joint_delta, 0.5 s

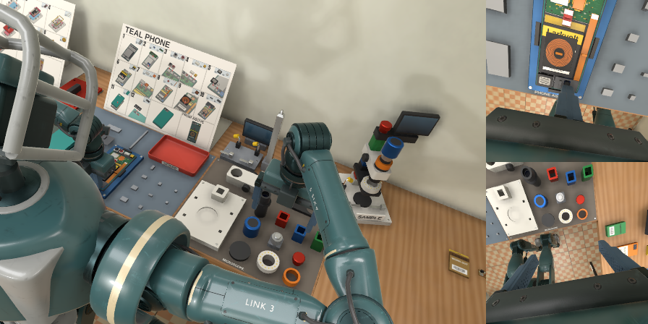R joints 5 105 18 122 -65 100 -144, 308 -368 1053, 0 0 -100, 0 -100 0, 110. L joints 90 46 -109 127 -102 75 -97, 335 153 814, 1 0 -100, 0 -100 0, 0. Torso joints 335. Base. Camera -194 -404 1675, 68 19 -71, 40 -91 14

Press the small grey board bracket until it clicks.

R501501501499502501500500 L503501503501509503497500 T499 B500500500
